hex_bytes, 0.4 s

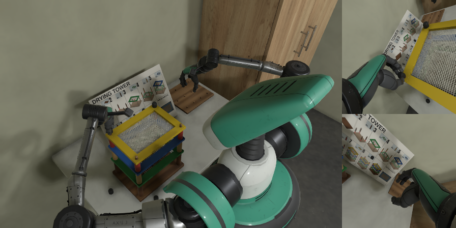R 102 873 1040, 2 100 -4, -71 4 70, 46, tips 15 16 125, 24 77 125, 6 77 125, -10 41 66, -22 39 60. L -222 827 729, -1 100 0, 11 0 -99, 13, tips 15 -33 124, 24 -61 125, 6 -61 125, -10 -42 56, -22 -42 51. Base. Camera 1139, 1 71 70, 100 -2 0

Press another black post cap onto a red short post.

80080080080080080085C8008008008008008008008008008008008008008008008007FC87C800800800FFF8008008007FD80F7F9800800800800800800800800800800800800
